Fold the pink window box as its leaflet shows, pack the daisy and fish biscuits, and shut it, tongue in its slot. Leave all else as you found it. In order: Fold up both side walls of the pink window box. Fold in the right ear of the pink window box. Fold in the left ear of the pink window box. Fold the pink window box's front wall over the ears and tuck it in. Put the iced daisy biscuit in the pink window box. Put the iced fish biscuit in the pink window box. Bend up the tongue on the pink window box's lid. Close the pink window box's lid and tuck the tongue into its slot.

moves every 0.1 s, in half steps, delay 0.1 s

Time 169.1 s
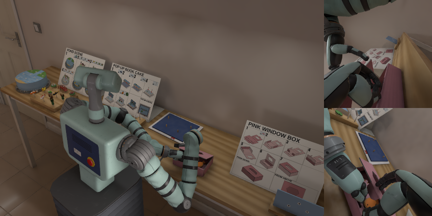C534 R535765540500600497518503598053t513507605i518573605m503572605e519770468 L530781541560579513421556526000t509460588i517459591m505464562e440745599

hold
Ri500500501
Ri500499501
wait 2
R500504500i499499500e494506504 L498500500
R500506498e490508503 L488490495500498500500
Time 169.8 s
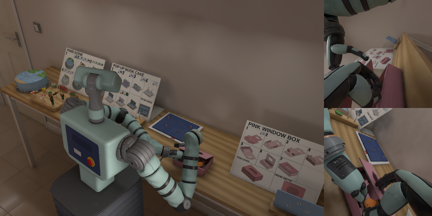C534 R535765540500600497518503598053t513507605i518573606m503572605e519770468 L530781541560579513421556526000t509460588i517459591m505464562e440745599

R496508496498504500500i499499499e488506499 L464484492t506502501i500501500e487506511
R492506496498508500500 L440482491t506497498i501504497m500500499e475510519
R488508493498510500500 L426482498498500498500t505497499i500503498m500500498e464514528
R488510493498510500500 L421482508500500502500t505498499i500502498e460510532
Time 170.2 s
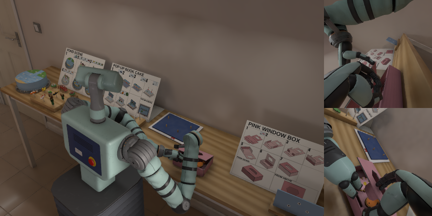C534 R535767539499600496523504597053t513507605i517572605m503572605e516773468 L519778540560579513421556525000t511461589i518460590m505464561e435747603

R490512495498510500500i501498500 L435482519507498518500t504501500i499499499e480486531
R490514495498510500500 L451482525516498537500t504502501i499498500m500500501e507460526
R492516496496512502500 L457482526520498545500t503508502i498491502m500500502e521448519
R492514496496512502500 L459480522520498545500t503514503i498486501
